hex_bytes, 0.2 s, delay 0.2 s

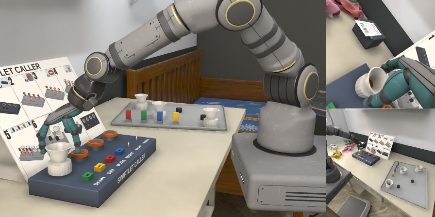R -234 296 782, 2 100 0, -100 2 9, 67, tips 13 0 105, 20 79 106, 5 79 106. Base. Camera 395, 0 24 97, 100 -1 0

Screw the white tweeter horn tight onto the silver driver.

80080B7F37FE80C3492C0800800800800800800800800800800800800
